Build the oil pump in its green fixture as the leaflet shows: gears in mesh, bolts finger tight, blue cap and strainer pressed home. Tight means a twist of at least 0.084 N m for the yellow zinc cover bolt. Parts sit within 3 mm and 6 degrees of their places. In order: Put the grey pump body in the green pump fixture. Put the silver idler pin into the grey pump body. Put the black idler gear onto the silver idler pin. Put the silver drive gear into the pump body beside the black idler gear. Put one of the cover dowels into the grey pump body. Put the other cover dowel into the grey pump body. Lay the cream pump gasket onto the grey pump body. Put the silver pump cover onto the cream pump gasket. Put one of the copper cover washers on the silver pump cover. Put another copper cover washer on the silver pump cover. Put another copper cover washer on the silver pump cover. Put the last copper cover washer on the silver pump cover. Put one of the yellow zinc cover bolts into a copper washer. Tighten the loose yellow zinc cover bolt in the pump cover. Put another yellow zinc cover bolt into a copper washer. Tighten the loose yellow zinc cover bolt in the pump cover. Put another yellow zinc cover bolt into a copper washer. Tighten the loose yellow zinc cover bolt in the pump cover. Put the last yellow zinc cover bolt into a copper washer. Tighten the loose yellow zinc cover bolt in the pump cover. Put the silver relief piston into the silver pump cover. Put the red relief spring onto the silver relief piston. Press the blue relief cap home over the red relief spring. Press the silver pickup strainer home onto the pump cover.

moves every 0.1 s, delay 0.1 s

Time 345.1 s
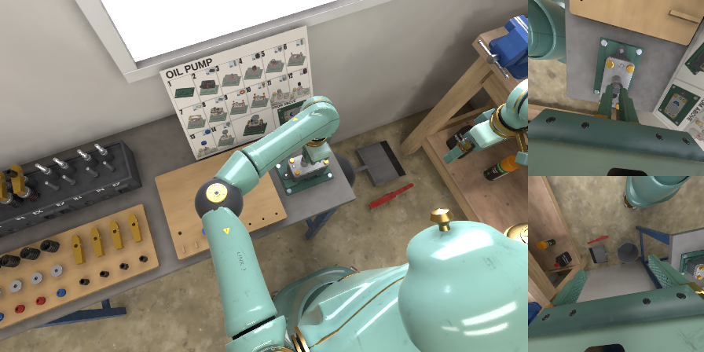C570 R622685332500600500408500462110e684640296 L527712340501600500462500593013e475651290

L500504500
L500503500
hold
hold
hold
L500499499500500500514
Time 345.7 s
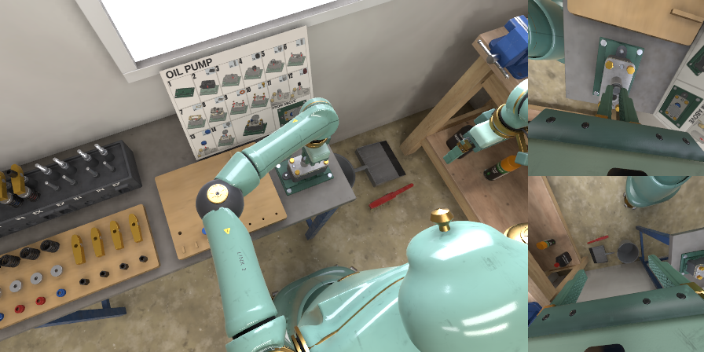C570 R622685332500600500408500462110e684640296 L527714340501600500462501593013e476652290

L500499499500500500507
hold
L500500500
hold
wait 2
L500492499
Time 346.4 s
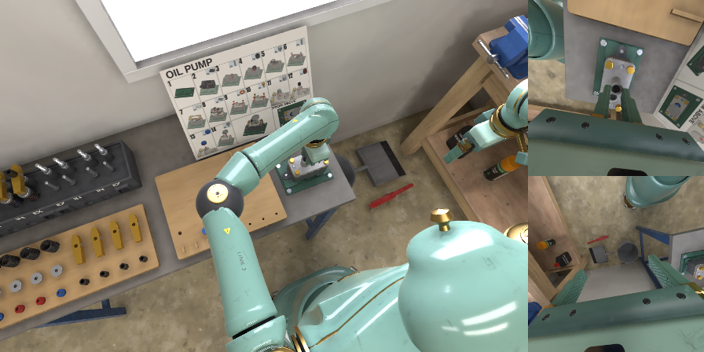C570 R622685332500600500408500462110e684640296 L527714340501600500462501593020e475652290

L497484499
L481482495
L464484491
L452490487
L448496486
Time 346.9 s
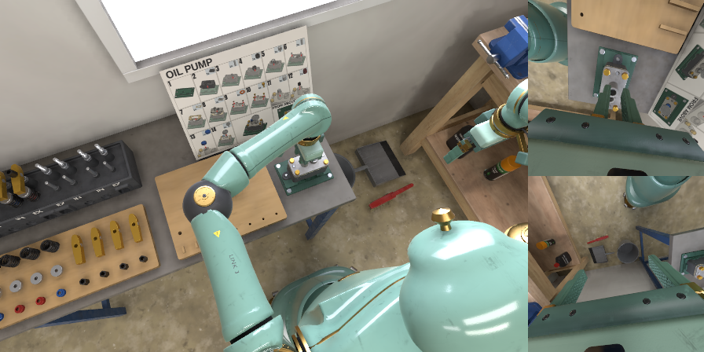C570 R622685332500600500408500462110e684640296 L519707338501600500462500593020e468648287

L447501486
L447504486
L447508486
L448510486
L449514486
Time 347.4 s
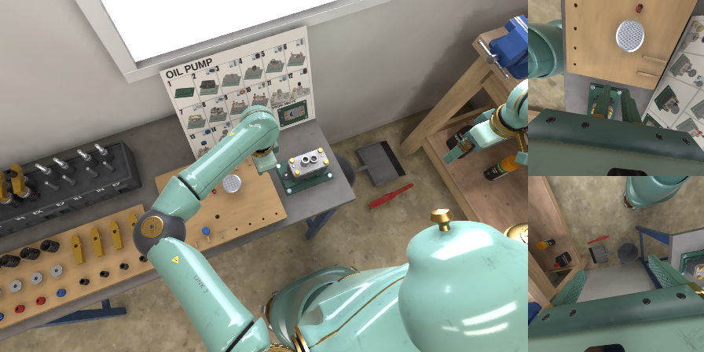C570 R622685332500600500408500462110e684640296 L491708331501600500462500593020e448649273

L451517486
L453522487
L457527489
L467529491
L477529493
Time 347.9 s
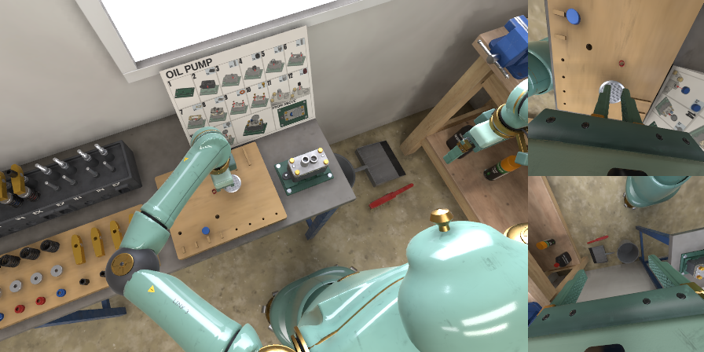C570 R622685332500600500408500462110e684640296 L465719324501600500462500593020e436656258

L488523496
L495515499
L498507500
hold
hold
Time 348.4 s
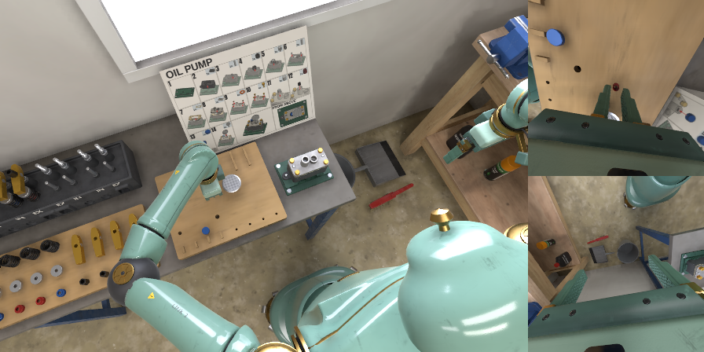C570 R622685332500600500408500462110e684640296 L458729322501600500462500593020e436661254

hold
L501504500
L501508500
L500508499
L500506499
hold
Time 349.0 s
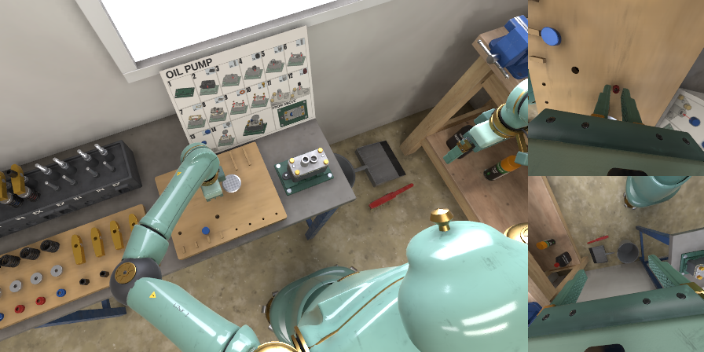C570 R622685332500600500408500462110e684640296 L458732322500600500462500593020e436663254

hold
hold
L500500500501500500488
hold
hold
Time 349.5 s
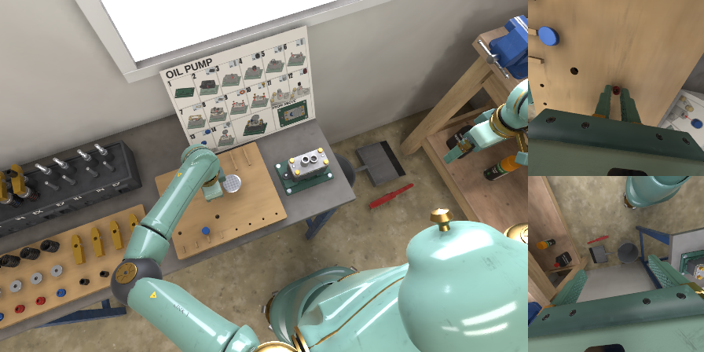C570 R622685332500600500408500462110e684640296 L458733322500600500462500593011e436663254

hold
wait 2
L501492500
L502484500
L507471501e497481503
L514461503
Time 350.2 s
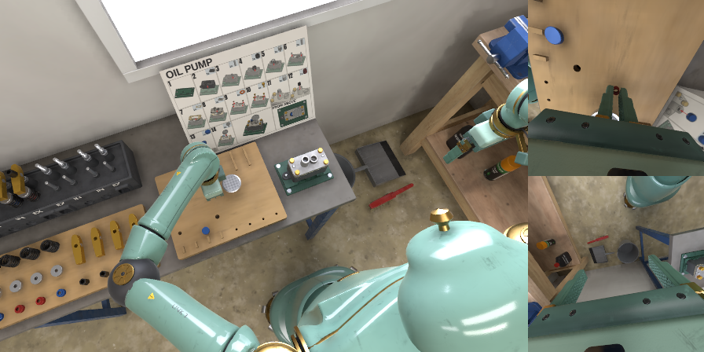C570 R622685332500600500408500462110e684640296 L459729322500600501462499593011e436662254

L523457506
L531460508
L537464509
L541469510
L545475511
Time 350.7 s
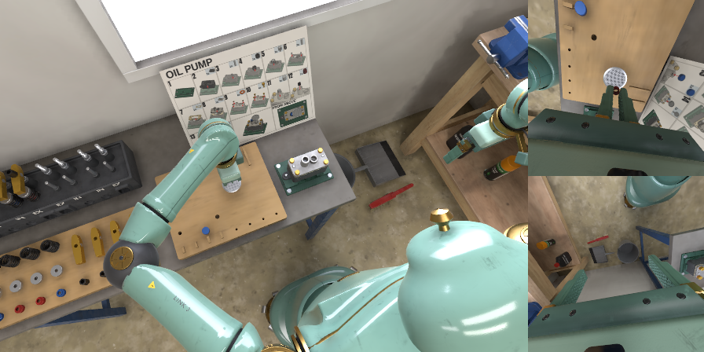C570 R622685332500600500408500462110e684640296 L474708326500600501462499593011e438650261

L547480512
L549485512
L550489512
L551494512
L551498513
